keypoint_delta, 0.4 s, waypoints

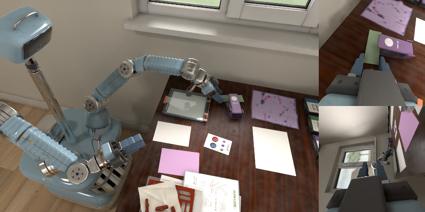R -72 631 418, 89 -21 39, 19 98 9, 26. L 286 718 729, 70 71 -2, -1 -1 -100, 45. Camera 1480, 0 73 68, 100 0 0

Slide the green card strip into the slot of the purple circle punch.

R500500500 L500500491500501505499501496
